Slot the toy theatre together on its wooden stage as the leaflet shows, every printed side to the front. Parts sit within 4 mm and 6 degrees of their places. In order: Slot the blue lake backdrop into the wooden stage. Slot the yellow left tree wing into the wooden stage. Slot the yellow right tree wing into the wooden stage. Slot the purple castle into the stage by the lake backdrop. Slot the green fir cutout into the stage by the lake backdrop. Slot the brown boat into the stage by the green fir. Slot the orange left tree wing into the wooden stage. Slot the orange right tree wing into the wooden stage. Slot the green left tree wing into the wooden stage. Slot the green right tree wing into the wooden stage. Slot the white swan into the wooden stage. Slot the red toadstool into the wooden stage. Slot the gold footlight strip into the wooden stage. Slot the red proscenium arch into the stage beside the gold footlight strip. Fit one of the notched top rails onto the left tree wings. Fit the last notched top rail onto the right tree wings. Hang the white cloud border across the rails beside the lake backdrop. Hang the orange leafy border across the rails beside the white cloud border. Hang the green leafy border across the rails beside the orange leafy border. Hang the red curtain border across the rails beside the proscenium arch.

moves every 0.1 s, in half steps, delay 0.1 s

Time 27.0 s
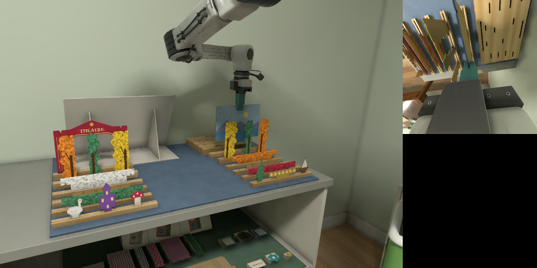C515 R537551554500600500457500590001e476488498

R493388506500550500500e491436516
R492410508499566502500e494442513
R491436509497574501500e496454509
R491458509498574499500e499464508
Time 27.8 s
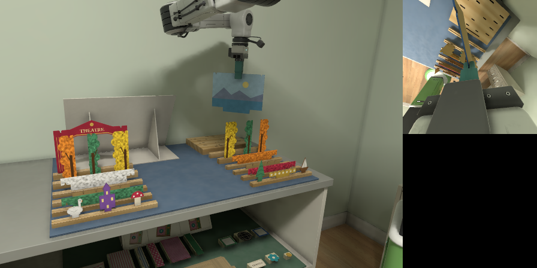C515 R534521557500600500544500590001e473469502

R491496509500574500500e499488502
R491496509500576500500e499488502
R490494509500576500500
R492494508500576500500
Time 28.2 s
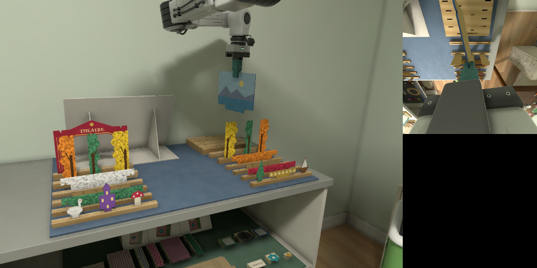C515 R532520559500600500585500553001e473466502

R491494509500576500500
R491494509500576500500
R491496509500574500500e501486503
R492498508500574500500
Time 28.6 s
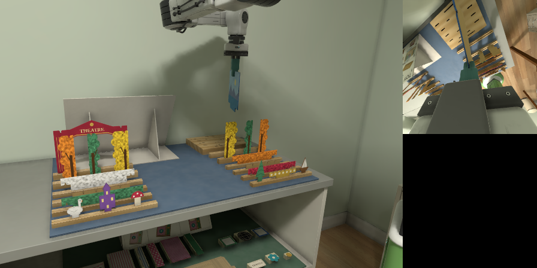C515 R530519561500600500600500493001e473465503

R491502509502576501500
R490510509502576501500
R490524509500576500500e502508501
R491542509500574500500e504512502
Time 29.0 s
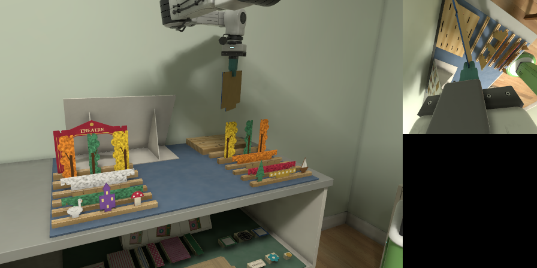C515 R528520563500600500581500442001e473465502

R494572508500566500500e503530497
R493602506500556500500e508548497
R497616503500534500500e512558497
R499612502502514501500e513558495
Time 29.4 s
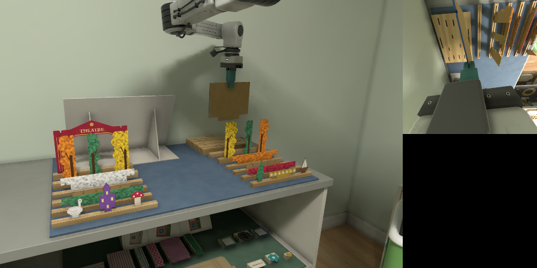C515 R527535565500600500551499414001e474471502

R501582498502504501500
R501550498
R500524500
R500512500
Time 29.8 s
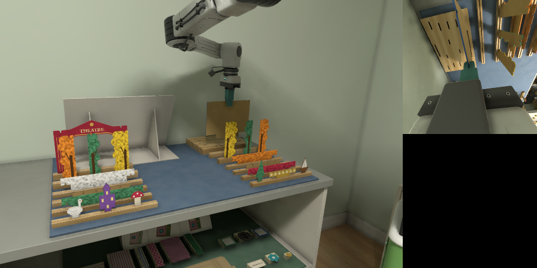C515 R527553565500600500545500411001e476480501

R500504500
hold
hold
hold
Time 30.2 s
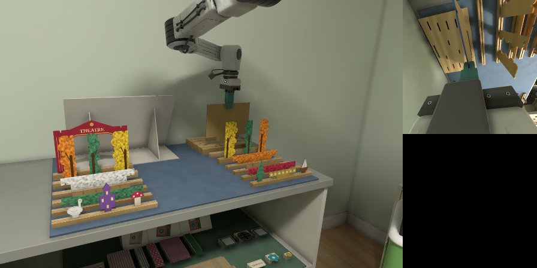C515 R527555565500600500545500411001e476481501

hold
R498512499498502499500
R498526499
R499530497
R501524498
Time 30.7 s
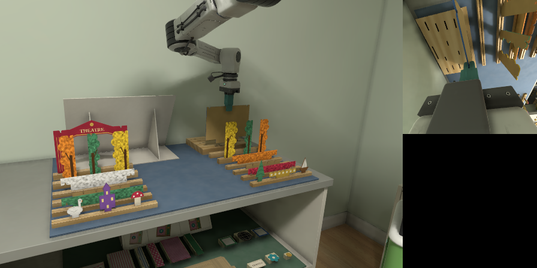C515 R527558565500600499544499410001e477483501

R500522500
R500524500
R501524498
R501524498
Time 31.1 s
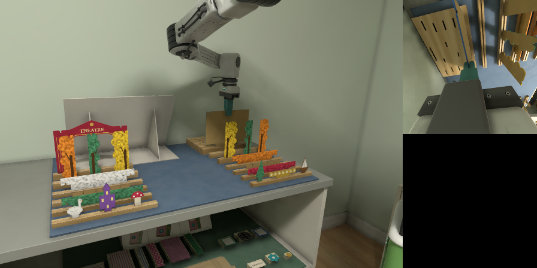C515 R526563565500600500544500410001e478486501

hold
R501504498
hold
hold
R502502501500500500511
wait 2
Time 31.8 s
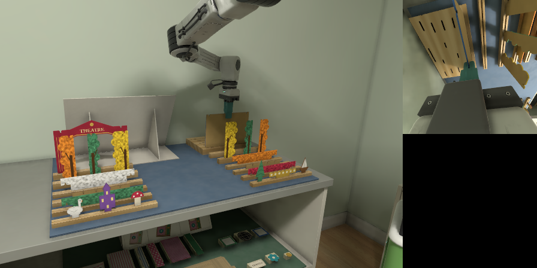C515 R526566565500600500544500410001e479487500

hold
hold
hold
hold
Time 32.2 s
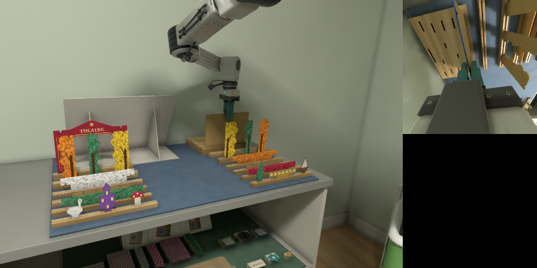C515 R527566565500600500544500410012e479488500

hold
hold
hold
R498498499
hold
